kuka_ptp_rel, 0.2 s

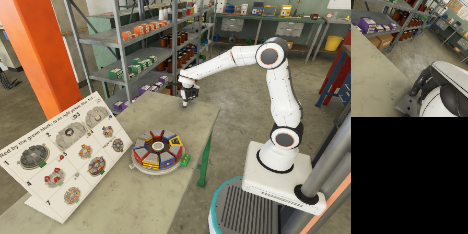R joints 11 19 103 -63 60 79, 621 -230 0, 0 -3 -100, 21 -98 3, 27, tips 24 33 155, 23 100 157, 9 62 105, -14 57 94, -30 56 85. Torso joints 352. Base. Camera 264 788 660, 32 -75 -58, -92 -39 0

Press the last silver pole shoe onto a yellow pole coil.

PTP_REL {A1 -0.02, A2 0.36, A3 0.11, A4 -0.16, A5 -0.36, A6 0.56}
GRIP(22.9)
SET_thumb({thumb_x -0.2, thumb_y 1.5, thumb_z 0.6})
SET_index({index_x 1.0, index_y -4.6, index_z 0.3})
